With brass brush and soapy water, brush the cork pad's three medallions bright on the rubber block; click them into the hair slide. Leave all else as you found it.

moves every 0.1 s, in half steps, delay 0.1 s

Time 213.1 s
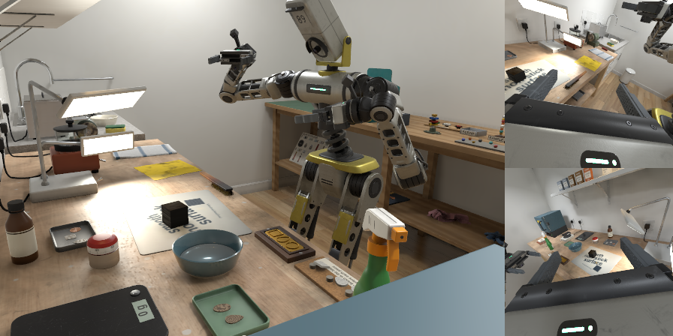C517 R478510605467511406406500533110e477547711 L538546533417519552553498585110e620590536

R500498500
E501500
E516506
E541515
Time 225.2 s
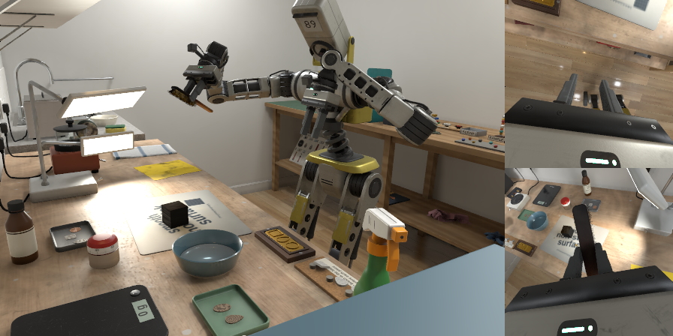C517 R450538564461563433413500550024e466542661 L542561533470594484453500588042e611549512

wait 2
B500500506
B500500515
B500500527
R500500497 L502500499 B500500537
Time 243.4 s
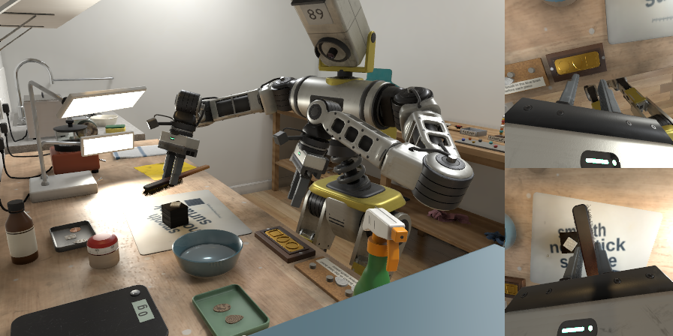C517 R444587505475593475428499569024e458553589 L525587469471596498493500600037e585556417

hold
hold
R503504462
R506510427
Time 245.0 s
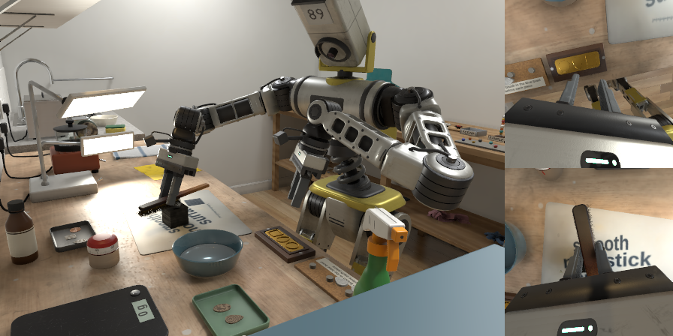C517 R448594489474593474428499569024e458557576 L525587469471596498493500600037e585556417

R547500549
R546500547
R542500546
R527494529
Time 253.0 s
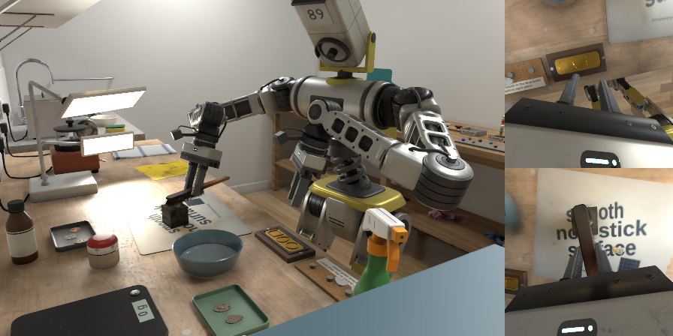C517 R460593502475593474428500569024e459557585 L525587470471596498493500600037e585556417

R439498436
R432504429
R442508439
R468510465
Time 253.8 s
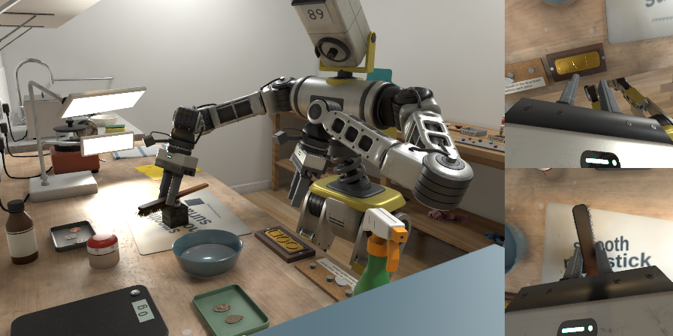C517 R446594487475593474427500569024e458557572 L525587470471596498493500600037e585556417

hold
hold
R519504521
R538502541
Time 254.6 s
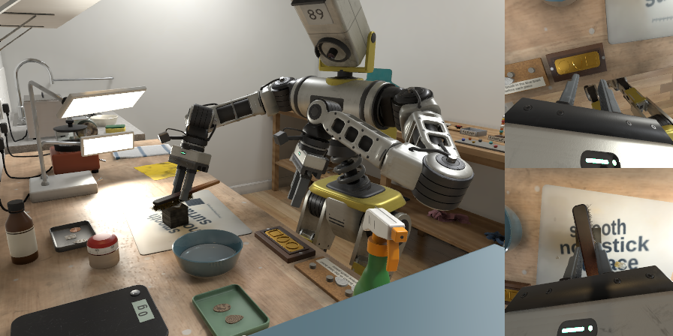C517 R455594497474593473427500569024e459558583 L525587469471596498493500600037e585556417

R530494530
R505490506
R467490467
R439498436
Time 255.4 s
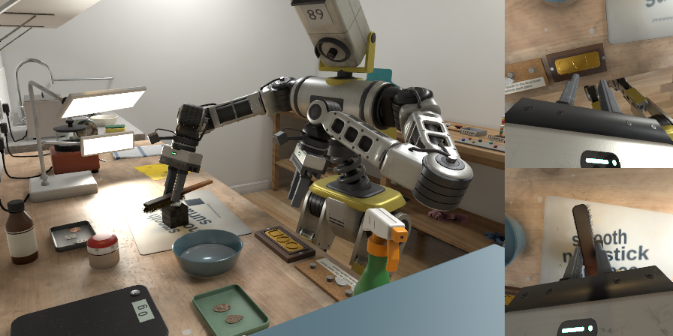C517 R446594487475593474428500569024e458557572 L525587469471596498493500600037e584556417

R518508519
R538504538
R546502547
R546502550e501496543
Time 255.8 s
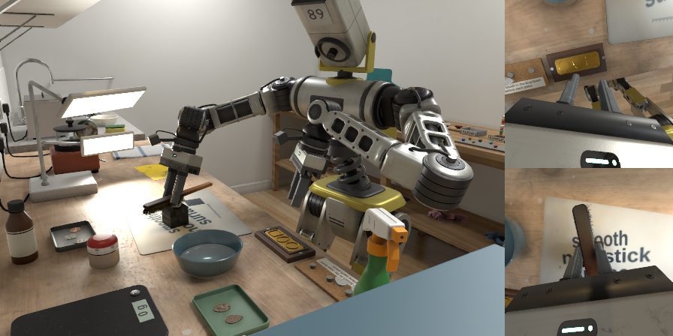C517 R451594492474593473427500569024e458558578 L525587469471596498493500600037e585556417

R546502550
R546500547
R530494530
R505490506
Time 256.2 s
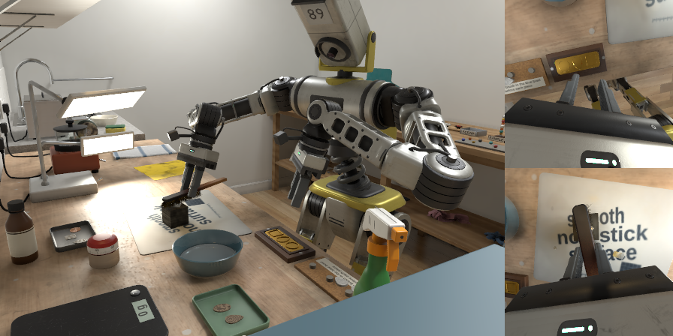C517 R460593501474593473427500569024e459558585 L525587470471596498493500600037e585556417

R467492467
R439498436
R432504429
R442508439
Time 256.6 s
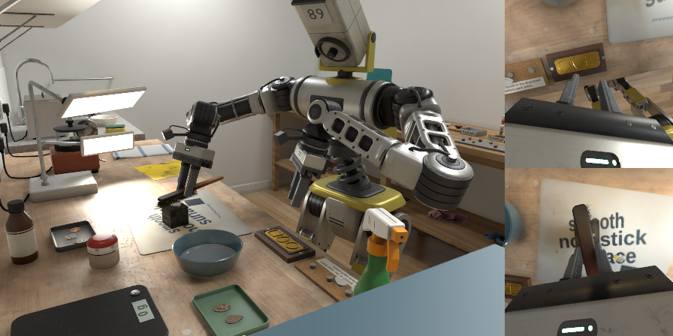C517 R452593493475594474428500569024e458557576 L525587469471596498493500600037e585556417

R466510466
R492512491
R518506519
R538504538
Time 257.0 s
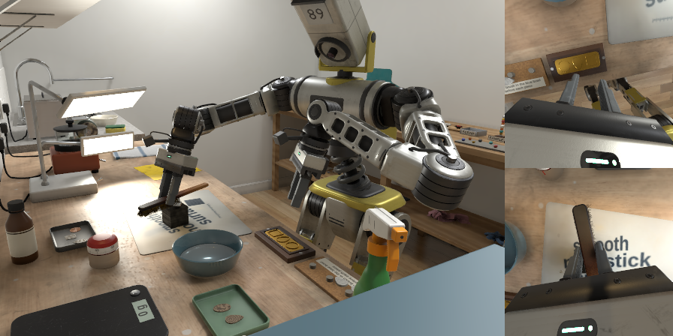C517 R446594487475593474428500569024e458557573 L525587469471596498493500600037e585556417

R546502547
R546502550
R546502550
R543500547
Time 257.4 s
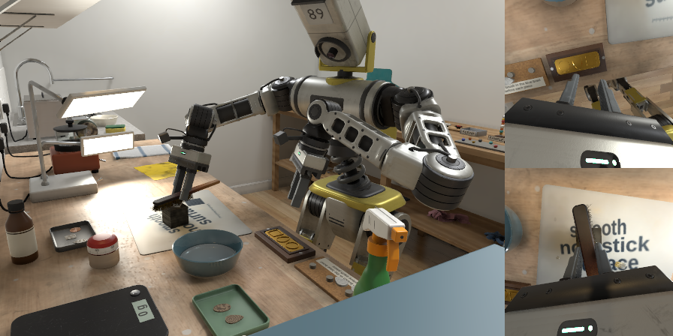C517 R455594497474593473427500569024e459558582 L525587469471596498493500600037e585556417

R527490532
R503480521
R467472533
R445474553
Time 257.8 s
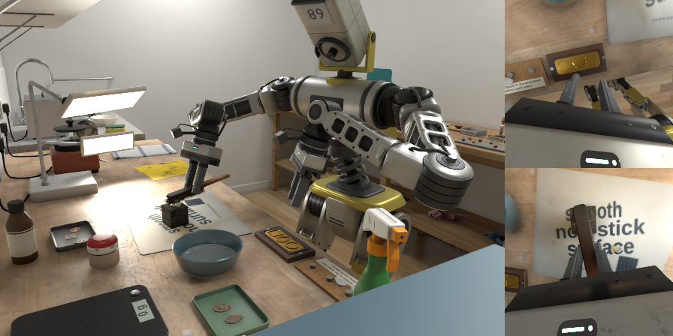C517 R459591503475593474427500569024e459556588 L525587469471596498493500600037e585556417

R457482542
hold
hold
hold
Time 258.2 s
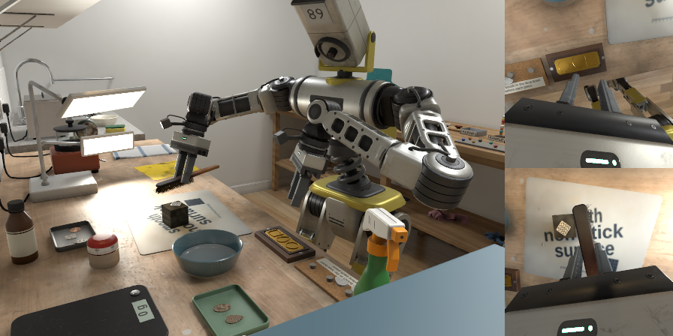C517 R452588510475593474427500569024e460554595 L525587469471596498493500600037e585556417

R503482536501508499500 L470500509
R507464570504514496500 L438500519501502501500
R510458585505516493500 L415498529500504503500
R512458584505516493500 L402500533500504503500
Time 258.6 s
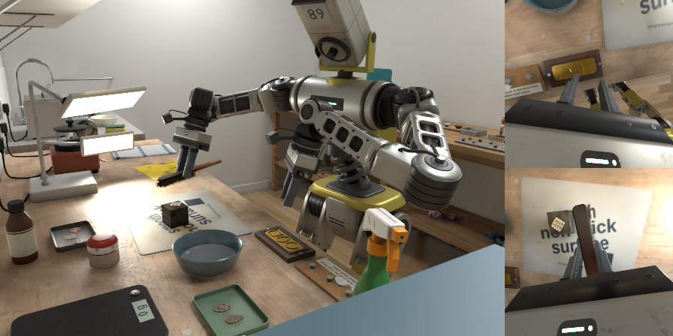C517 R453583520475594477432500574024e462549604 L516587472471596499494500600037e574557421

R512458584506516495500 L395500534500504503500
R512462578504516496500 L394500535500504503500
R509478549503510497500 L394498535500504503500
R502492517 L394498535500504503500
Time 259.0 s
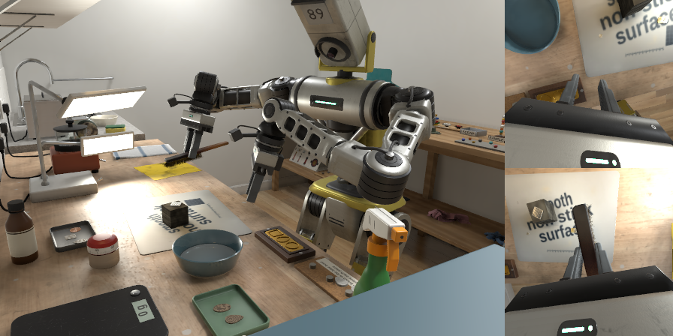C517 R455575537476595483441500581024e467543616 L494587480469595499497500600037e555556430

L394500532498504504500
L395500534500504506500
L394498535501504504500
L395498534501504504500
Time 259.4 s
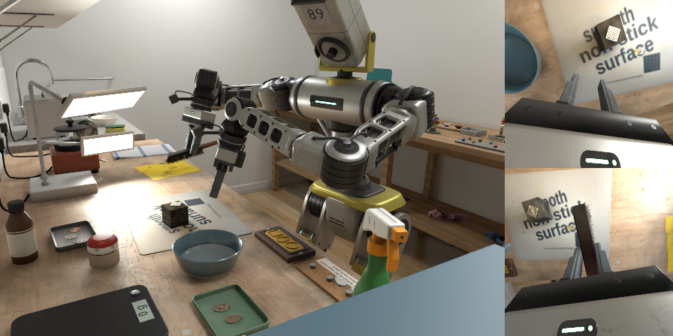C517 R455574537476596483441499581024e467543615 L471587487468595500500500600037e540553444

L410498529
L428500522500502503500
L460500512500502503500
L484500504
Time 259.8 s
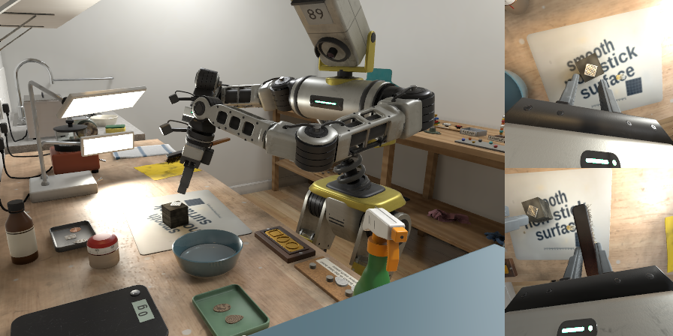C517 R455574537476596483441499581024e467543615 L453587493467594501502500600037e532549455

hold
hold
L492522500
L483544499
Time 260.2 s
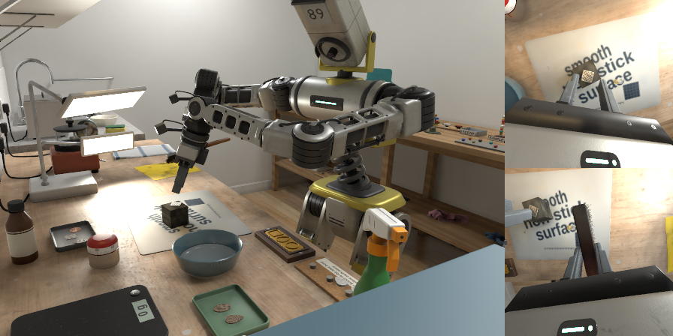C517 R455574537476596483441499581024e467543616 L452587493466594501503500600037e532549456

L485546498
L492532500
L497520500
L500510500
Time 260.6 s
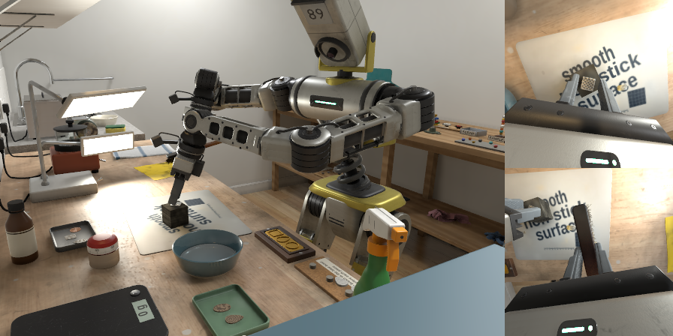C517 R455574537476596483441499581024e467543616 L450596493466594501503500600037e531552458

hold
hold
L500500500500500500463
hold
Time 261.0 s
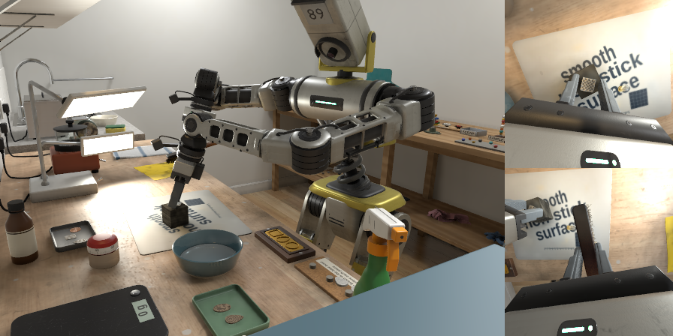C517 R455574537476596483441499581024e467543616 L450597493466594501503500600036e531553458

hold
hold
hold
hold
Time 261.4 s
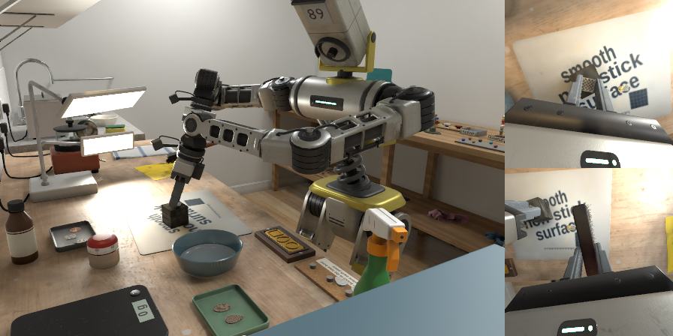C517 R455574537476596483441499581024e467543616 L450597493466594501503500600024e531553458

L504480499
L514460495500496500500
L542456483500490500500
L572466475500484500500
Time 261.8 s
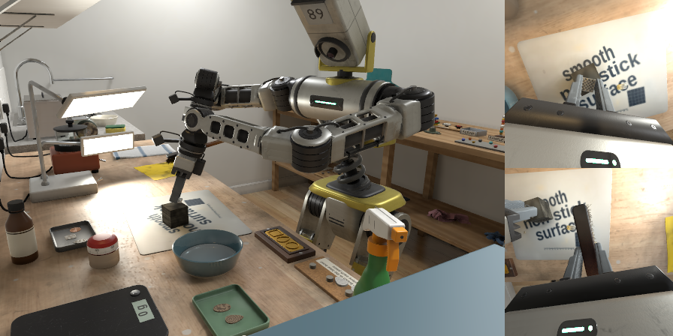C517 R455574537476596483441499581024e467543616 L452591492466594500500500600024e533551454

L589480467500480500500
L594492466501478499500
L595500467500478497500
L595502467499478499500e550520451
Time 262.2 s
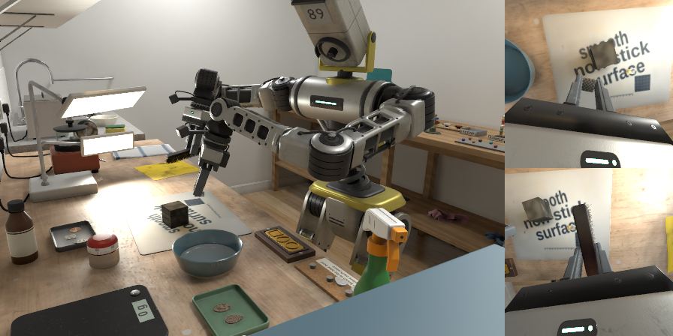C517 R455574537476596483441500581024e467543616 L471587485465594496486499599024e544553440

L595502467499478499500e553526457
L595504467500478497500e557520456
L593514469501480499500e562502452
L592526470501480499500e564498455
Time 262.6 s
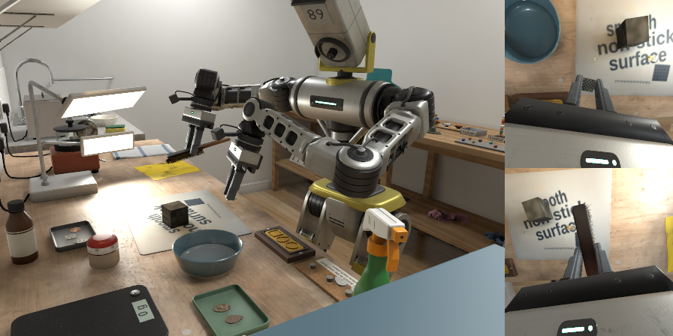C517 R455574537476596483441499581024e467543616 L491588478467594490470500595024e556557430

L589534470499480499500e565506462
L586538473499480499500
L575534475501484499500
L559526481501488499500
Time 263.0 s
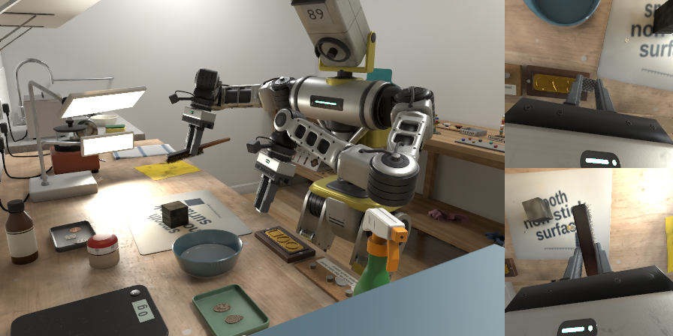C517 R455574537476596483441499581024e467543616 L510595472469594485457500590024e570559423

L534516490
L510506496499496499500
hold
L499500501500500500500
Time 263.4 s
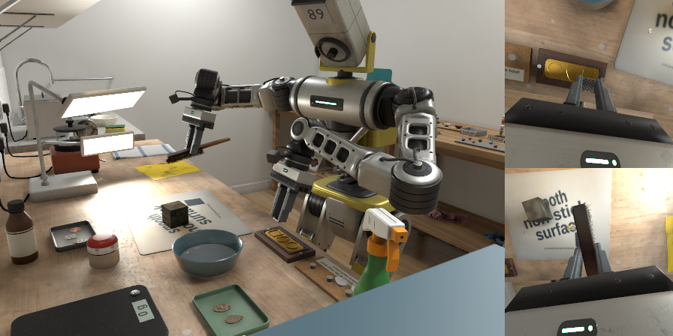C517 R455574537476596483441499581024e467543616 L516598470470594484453500588024e574560422

L500502500
L490518495
L482532492
L486530494
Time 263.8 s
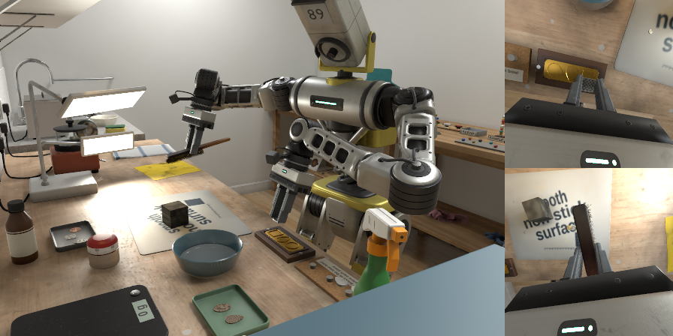C517 R455574537476596483441499581024e467543616 L514600469470594484453500588024e574562422

L494522500
L500518500
L500516500
hold
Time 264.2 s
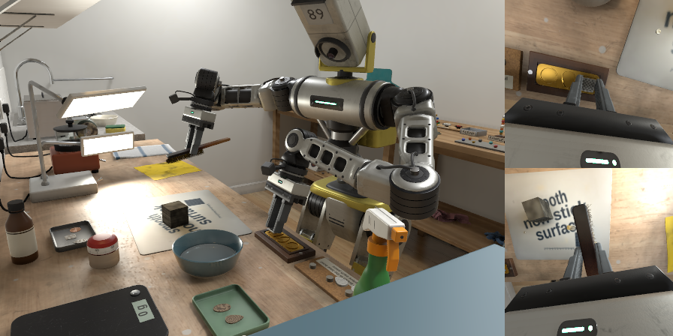C517 R455574537476596483441499581024e467543615 L513605469470594484453500588024e575564423

hold
hold
L501504501500500500510
L501504501500500500506
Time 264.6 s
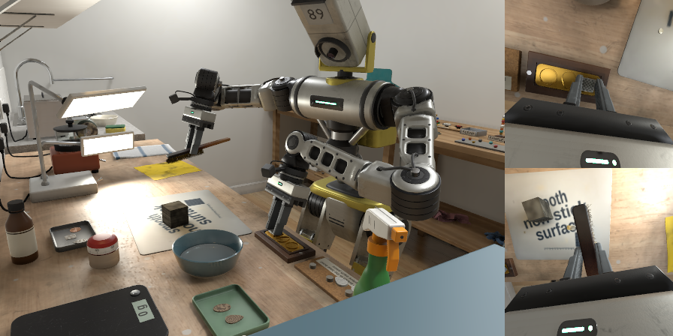C517 R455574537476596483441499581024e467543615 L513606469470594484453500588024e575564423

hold
L499502501
L497494503
L494482500
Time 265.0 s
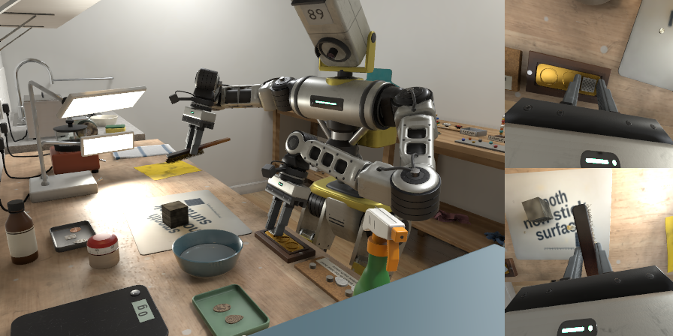C517 R455574537476596483441499581024e467543616 L513606469470594483453501588030e575564423

R500500500 L496478498
L499486499
hold
hold
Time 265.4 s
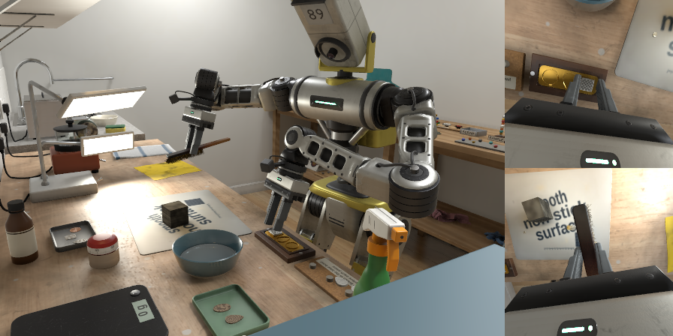C517 R455574537476596483441499581024e467543616 L513602469470594484453500588030e574562422

L500500500500500500470
hold
hold
hold
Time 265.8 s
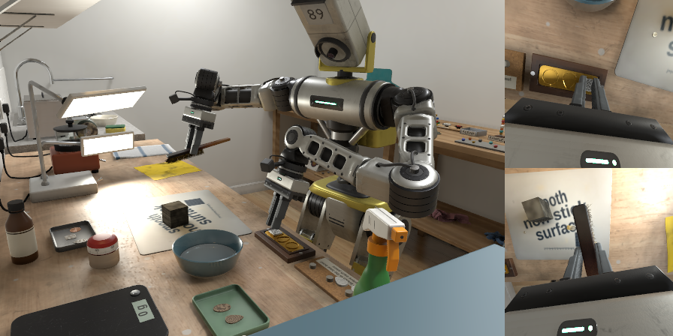C517 R455574537476596483441499581024e467543616 L513602469470594484453500588000e574562422

L500504500
L500508500
L500514500
L500520500
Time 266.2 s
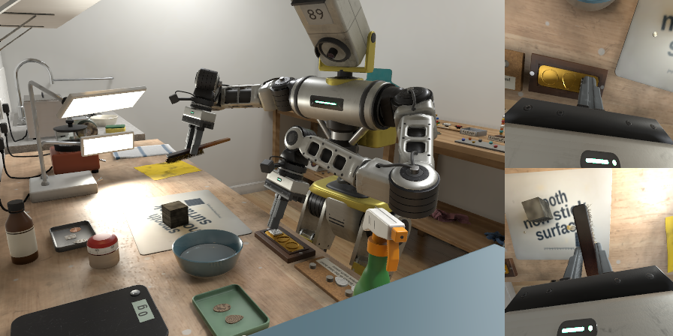C517 R455574537476596483441499581024e467543616 L513603469470594484453500588000e575563422

L500522500
L500524500
L500532500
L500536500
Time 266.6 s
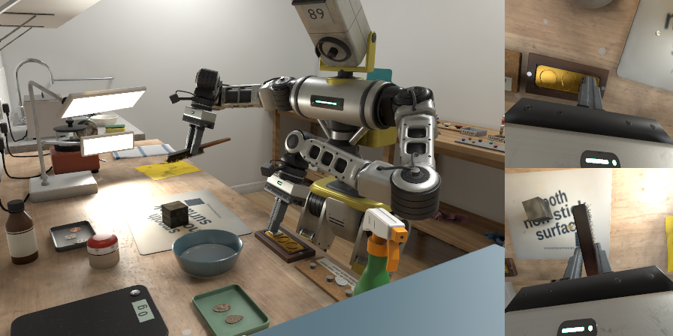C517 R456574537476596483441499581024e467543616 L513605469469593483453500588000e575564423

L500538500
L500540500
hold
hold
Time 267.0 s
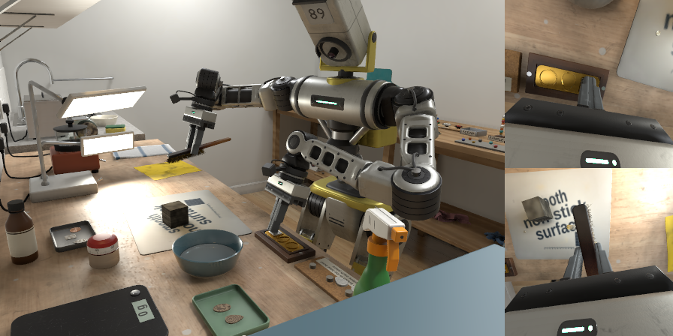C517 R456574538476596483441499581024e467543616 L513605469468593483453500588000e576564423

L500518500
L500494497503498494510
L503470486503490497506
L508452473503478500500
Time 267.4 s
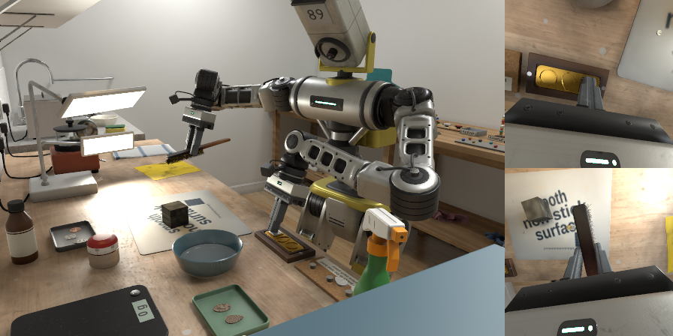C517 R455575537476596483441499581024e467543616 L513604468470594483452500587009e575563422

L514458462504468502506
L516474455504464502509
L518482454503464500500
L519484456503462500503e522474485
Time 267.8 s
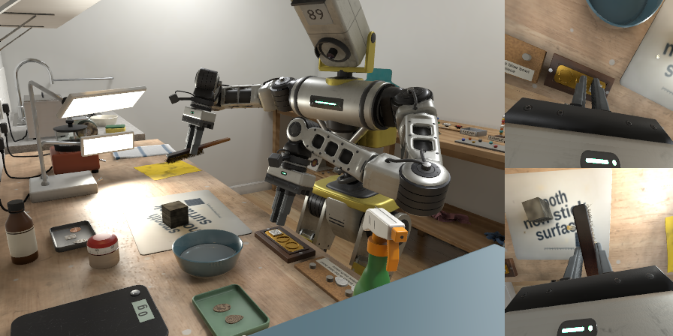C517 R455574537476596483441499581024e467543615 L516596460474594480432497574011e579560420

L519484458503462500500e523464481
L520484460503462503504e528464483
L522486458503462503500e527474488
L523490460503464500504
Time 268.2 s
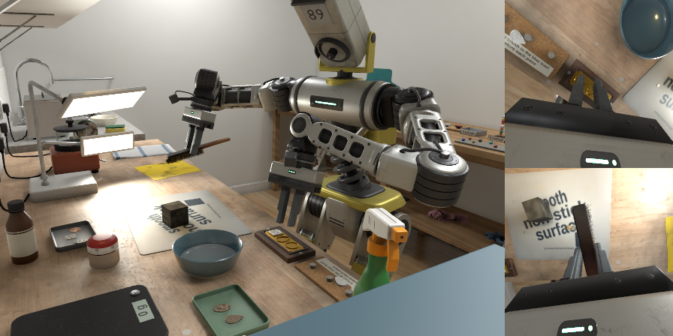C517 R455574537476596483441499581024e467543615 L520593451479595475414495551018e585553416

L522492461504464499500
L520496463503462500504
L521500464504462502500e524478494
L523500466504462502504e530476491
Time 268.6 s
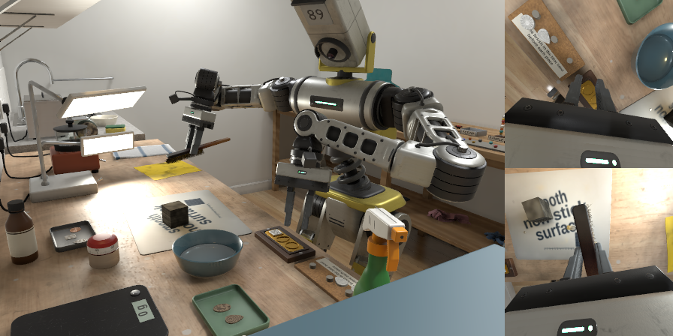C517 R455574537476596483441499581024e467543615 L525591442486595473404493525026e591550415

L524498467503464500500e526486495
L524500467503464500503
L523502468504462502500
L522502471504462502500
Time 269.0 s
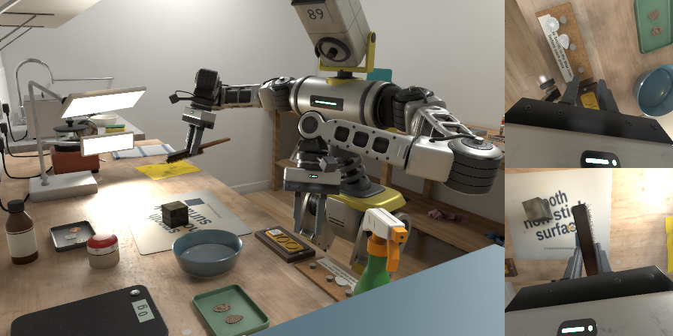C517 R455574537476596483441499581024e467543616 L530591435493596473400492497033e596548414

L522502471503464500500
L521504473503464500500
L522508474503462500500
L521512475503462500500
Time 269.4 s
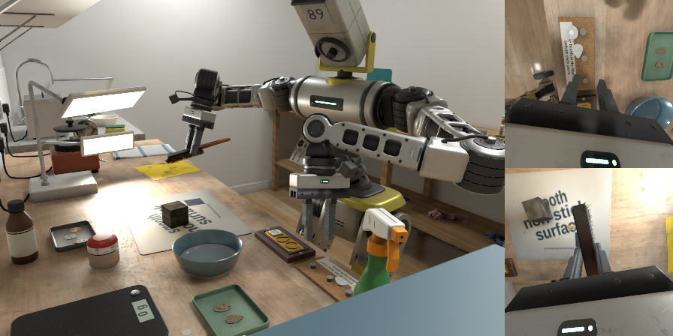C517 R455574537476596483441499581024e467543616 L535592429500597474405492469033e601548414

L521514475504462502500
L519516477503464503500
L519518480503464500500
L518516481503464500500
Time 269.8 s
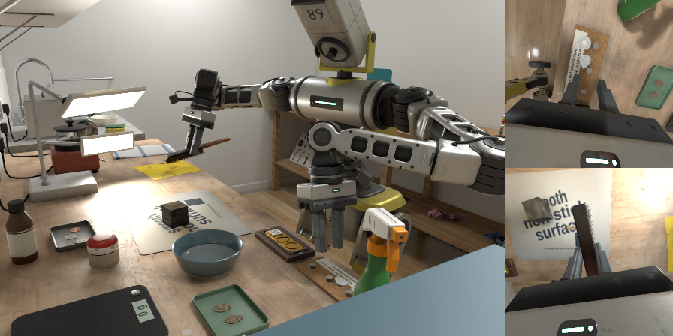C517 R455574537476596483441499581024e467543616 L539595424506597478418492444033e605549415

L516514482503468500500
L512512486501474501500
L506506492501486501500
hold
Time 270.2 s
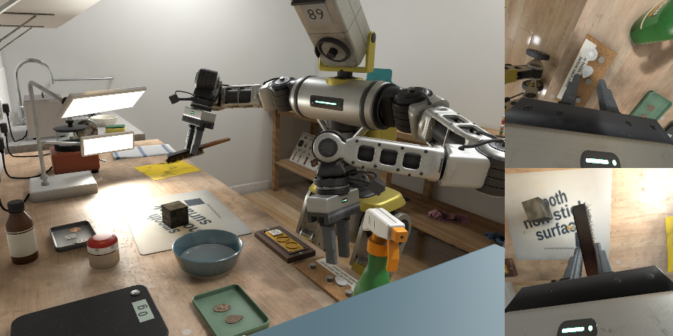C517 R455574537476596483441499581024e467543616 L542598420510598481432493427033e607550415

hold
hold
L501508499499508496500
L506516495496514490500
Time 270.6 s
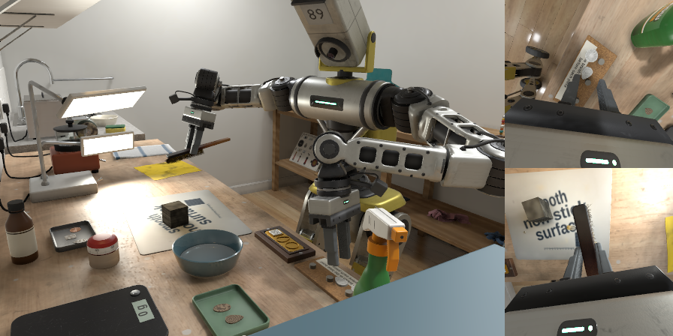C517 R455574537476596483441499581024e467543616 L542598420510598481432493427033e607550415

L509522492493520487500
L509524492493522487500
L510528491493524487500
L510528491493522487500
